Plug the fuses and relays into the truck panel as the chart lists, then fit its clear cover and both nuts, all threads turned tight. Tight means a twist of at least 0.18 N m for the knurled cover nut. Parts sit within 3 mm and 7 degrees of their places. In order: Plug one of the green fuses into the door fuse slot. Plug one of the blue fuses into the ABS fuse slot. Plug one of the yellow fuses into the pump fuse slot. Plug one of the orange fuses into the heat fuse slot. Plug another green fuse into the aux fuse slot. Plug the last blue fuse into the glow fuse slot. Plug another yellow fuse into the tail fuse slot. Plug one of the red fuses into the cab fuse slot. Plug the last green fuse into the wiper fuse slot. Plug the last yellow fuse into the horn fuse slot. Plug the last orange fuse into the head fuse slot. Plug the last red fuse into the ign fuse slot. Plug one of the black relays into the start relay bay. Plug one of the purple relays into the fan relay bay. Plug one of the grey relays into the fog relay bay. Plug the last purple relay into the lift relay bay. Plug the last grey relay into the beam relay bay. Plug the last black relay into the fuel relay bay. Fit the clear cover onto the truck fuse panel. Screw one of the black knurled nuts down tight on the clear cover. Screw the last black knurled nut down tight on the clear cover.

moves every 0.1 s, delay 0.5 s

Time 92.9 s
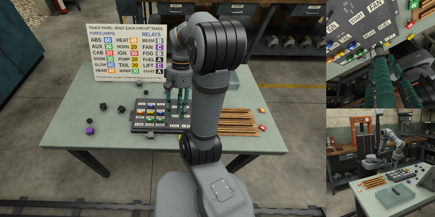C554 R518637340498594465599507511046e526544315 E502554

R530511479509537493500e473503470
R529513479509536494500e471503480
R524515483507530496500e477501493
R519517488505523497500e484498505
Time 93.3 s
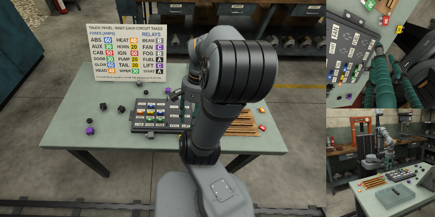C554 R531639330498598480590493458046e528541294 E502554

R515517491503516498500e492497511
R509516493502510498500e499497510
R505512496
R502506498500501499500
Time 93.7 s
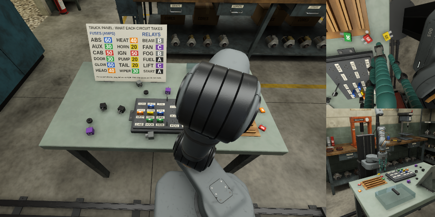C554 R543644322499600495554497416046e519542281 E502554

hold
hold
hold
R499504501
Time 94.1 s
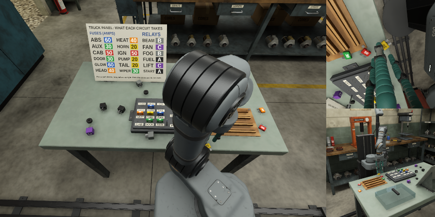C554 R548651318500600501535501406046e515541285 E502554

R499510502499500499500
R499515501
R499517500
R499513500
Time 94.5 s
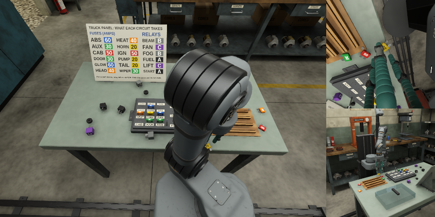C554 R549652318500600501535500406046e516541285 E502554

R500508500
hold
R500501500
hold
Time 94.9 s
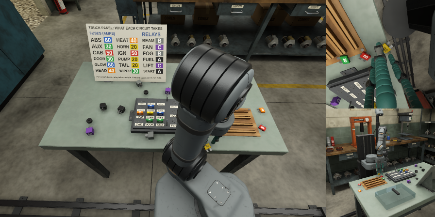C554 R548657318501600499535499406046e518541288 E502554

hold
R500501500500500500490
R500501500500500500490
R500501500500500500490
